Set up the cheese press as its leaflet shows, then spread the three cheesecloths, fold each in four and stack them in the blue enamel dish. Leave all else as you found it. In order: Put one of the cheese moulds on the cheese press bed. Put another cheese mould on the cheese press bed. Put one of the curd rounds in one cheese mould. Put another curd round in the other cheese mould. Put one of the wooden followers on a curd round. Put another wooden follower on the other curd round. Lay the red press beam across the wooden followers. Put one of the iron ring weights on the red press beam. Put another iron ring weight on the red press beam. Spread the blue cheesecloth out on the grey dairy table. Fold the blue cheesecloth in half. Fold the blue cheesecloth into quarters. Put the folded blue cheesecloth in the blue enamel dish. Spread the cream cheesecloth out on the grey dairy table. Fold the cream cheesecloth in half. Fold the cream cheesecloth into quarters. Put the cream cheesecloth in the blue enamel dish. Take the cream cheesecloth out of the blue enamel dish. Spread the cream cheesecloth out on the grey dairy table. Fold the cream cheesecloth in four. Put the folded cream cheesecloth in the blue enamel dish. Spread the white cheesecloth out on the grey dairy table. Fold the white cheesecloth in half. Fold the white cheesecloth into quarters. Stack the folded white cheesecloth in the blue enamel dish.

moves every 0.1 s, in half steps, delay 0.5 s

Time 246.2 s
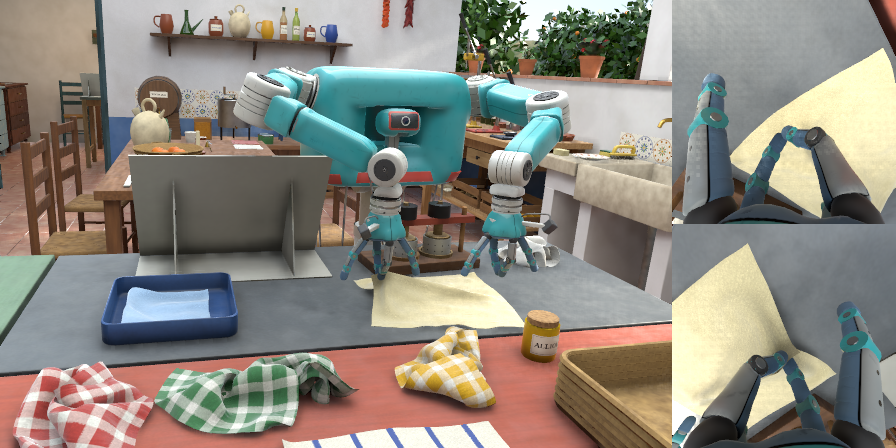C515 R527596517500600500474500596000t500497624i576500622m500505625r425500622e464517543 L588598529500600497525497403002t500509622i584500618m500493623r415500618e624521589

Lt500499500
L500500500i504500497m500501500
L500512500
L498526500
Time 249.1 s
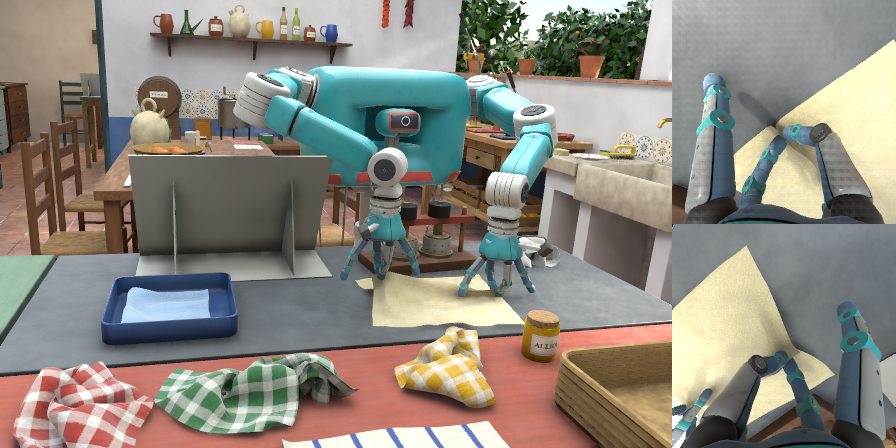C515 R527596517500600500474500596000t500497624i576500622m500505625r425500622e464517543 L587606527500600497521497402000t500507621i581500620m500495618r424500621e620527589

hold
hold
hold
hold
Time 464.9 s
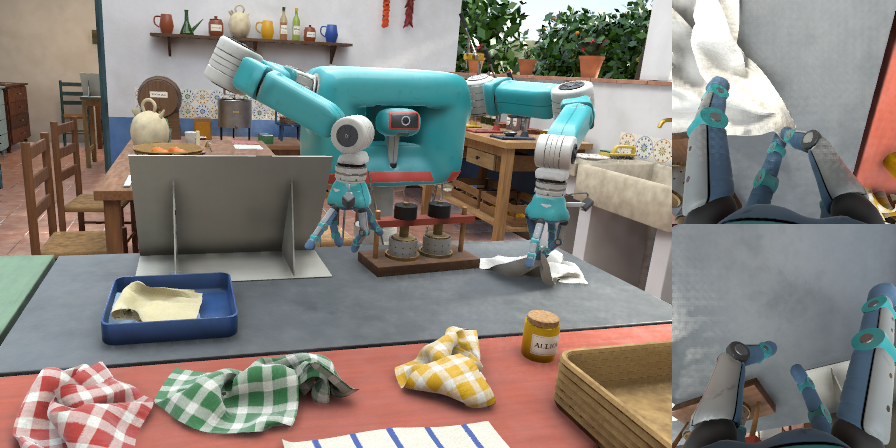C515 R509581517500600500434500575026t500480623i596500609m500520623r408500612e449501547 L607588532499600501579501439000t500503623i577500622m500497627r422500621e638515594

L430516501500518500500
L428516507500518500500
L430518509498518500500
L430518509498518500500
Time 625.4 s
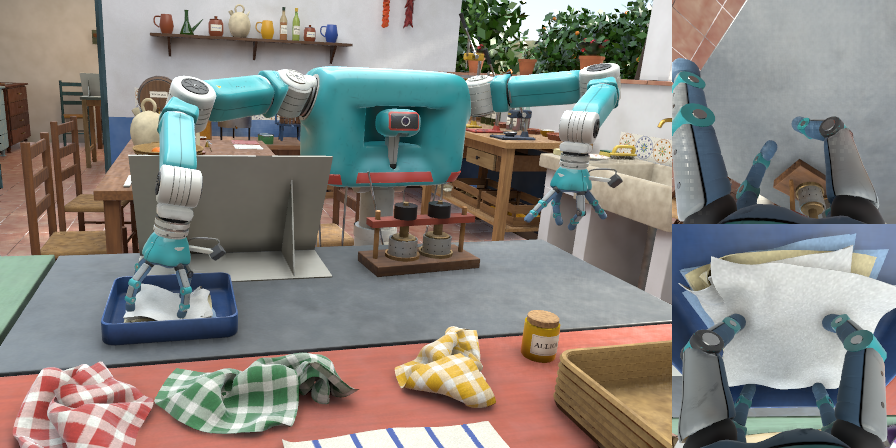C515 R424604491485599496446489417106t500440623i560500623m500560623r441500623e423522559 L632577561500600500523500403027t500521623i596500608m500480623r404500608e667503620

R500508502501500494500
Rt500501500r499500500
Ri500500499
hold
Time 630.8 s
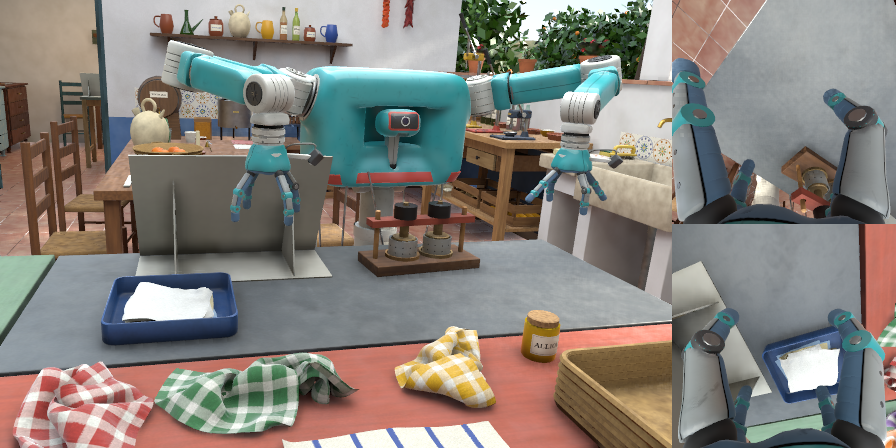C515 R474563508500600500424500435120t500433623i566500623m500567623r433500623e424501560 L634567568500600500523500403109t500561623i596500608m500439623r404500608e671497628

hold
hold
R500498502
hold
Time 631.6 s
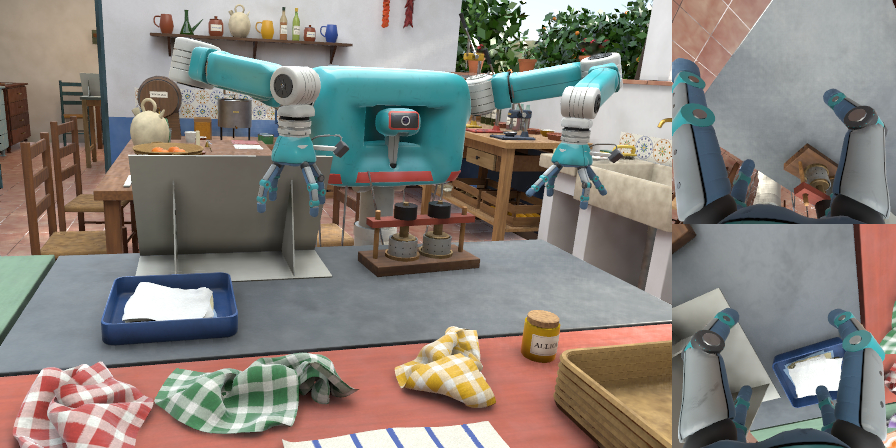C515 R483560511500600500422500438120t500433623i566500623m500567623r433500623e427500558 L634565569500600500523500403109t500561623i596500608m500439623r404500608e671496629

hold
hold
hold
hold
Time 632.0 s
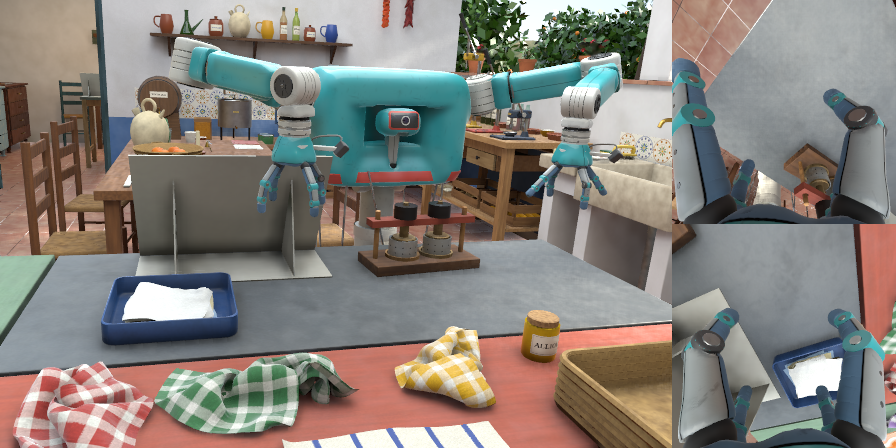C515 R483561511500600500422500438120t500433623i566500623m500567623r433500623e427500558 L634565569500600500523500403109t500561623i596500608m500439623r404500608e671496629

hold
hold
hold
hold
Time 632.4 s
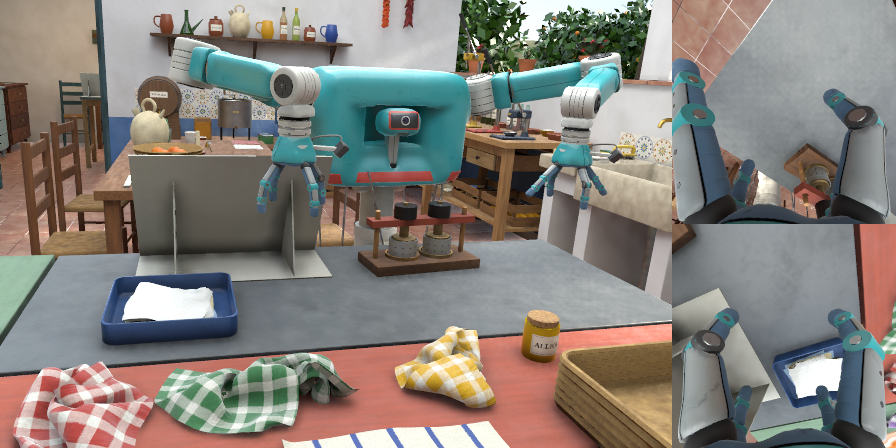C515 R483561511500600500422500438120t500433623i566500623m500567623r433500623e427500558 L634565569500600500523500403109t500561623i596500608m500439623r404500608e671496629

done
